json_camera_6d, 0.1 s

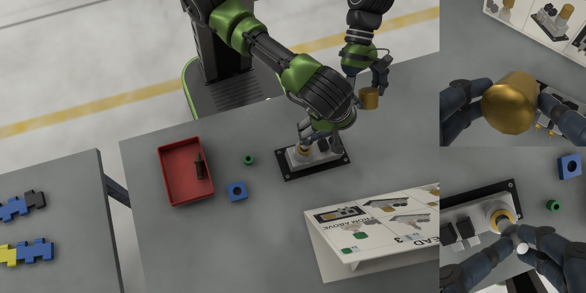R 224 -23 894, -18 36 92, -98 4 -20, 2, tips 0 -7 145, 12 12 148, -12 11 147. L 367 -125 904, 43 71 56, -78 60 -16, 41, tips 0 31 145, 12 -27 145, -12 -28 145. Base. Camera 1044, -6 -33 -94
{"right": {"position": [0.224, -0.023, 0.894], "rotation": [0.105, 0.934, -0.341, -0.979, 0.037, -0.201], "gripper": 0.002, "thumb": [0.000, -0.007, 0.145], "index": [0.012, 0.012, 0.148], "middle": [-0.012, 0.011, 0.147]}, "left": {"position": [0.367, -0.125, 0.904], "rotation": [0.449, 0.371, -0.813, -0.784, 0.600, -0.160], "gripper": 0.041, "thumb": [0.000, 0.031, 0.145], "index": [0.012, -0.027, 0.145], "middle": [-0.012, -0.028, 0.145]}, "base": [0.000, 0.000, 0.000]}

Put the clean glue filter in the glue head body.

{"right": {"position": [0.228, -0.024, 0.895], "rotation": [0.112, 0.934, -0.340, -0.979, 0.045, -0.200], "gripper": 0.000, "thumb": [0.000, 0.000, 0.142], "index": [0.012, 0.006, 0.146], "middle": [-0.012, 0.005, 0.144]}, "left": {"position": [0.367, -0.125, 0.904], "rotation": [0.449, 0.371, -0.813, -0.784, 0.599, -0.160], "gripper": 0.027, "thumb": [0.000, -0.002, 0.132], "index": [0.012, -0.003, 0.137], "middle": [-0.012, -0.001, 0.136]}, "base": [0.000, 0.000, 0.000]}
